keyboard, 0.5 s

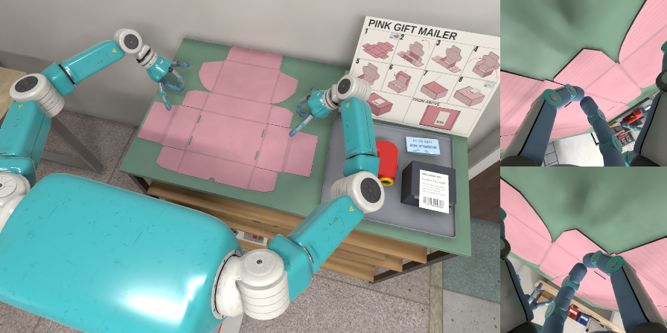R 145 848 611, -54 80 26, -42 0 -91, 126, tips 0 -94 110, 8 0 123, 0 92 111, -4 0 121. L -253 844 715, 56 81 -14, 25 0 97, 126, tips 0 95 109, 9 0 123, 0 -92 111, -4 0 121. Base. Camera 1723, -2 90 44, 100 2 0

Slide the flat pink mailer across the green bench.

R> a14 f45 w2 L> f46 s2
